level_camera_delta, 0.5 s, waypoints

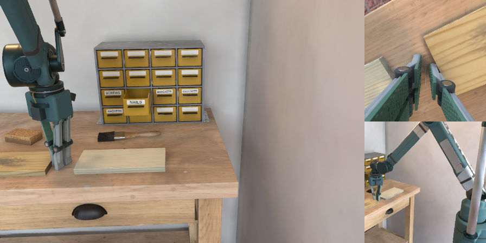R -373 458 865, 0 100 0, -91 0 41, 15. Camera 480, 0 37 93, 100 1 0

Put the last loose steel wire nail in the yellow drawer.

R499506499500500500485
